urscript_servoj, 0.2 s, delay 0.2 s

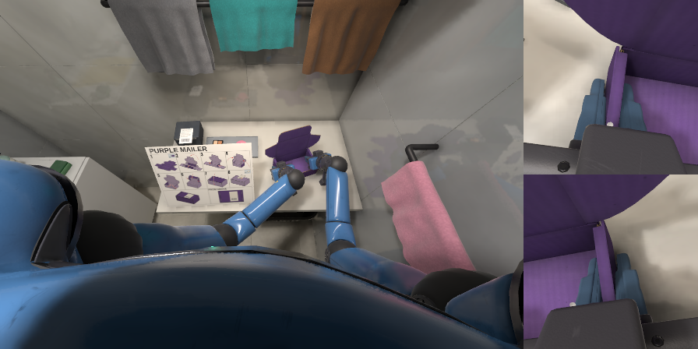R joints -1 10 84 21 -57 -32, 629 -140 25, 59 31 -74, 46 -89 0, 14. L joints -39 13 80 -39 -77 70, 549 11 25, 59 31 -74, 46 -89 1, 14. Torso joints 754. Base. Camera 93 11 801, 47 7 -88, 15 -99 0
servoj([-0.0134, 0.1700, 1.4692, 0.3702, -0.9970, -0.5647]) # right
rq_move(218) # right
servoj([-0.6828, 0.2194, 1.4038, -0.6809, -1.3409, 1.2298]) # left
rq_move(217) # left
set_torso([0.754])
set_base([0.000, 0.000, 0.0000])

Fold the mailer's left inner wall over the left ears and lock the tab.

servoj([-0.1358, 0.2128, 1.3995, 0.0994, -0.8757, -0.1481]) # right
rq_move(225) # right
servoj([-0.4946, 0.2298, 1.3788, -0.5492, -1.0823, 0.8811]) # left
rq_move(222) # left
set_base([0.000, 0.000, 0.0001])
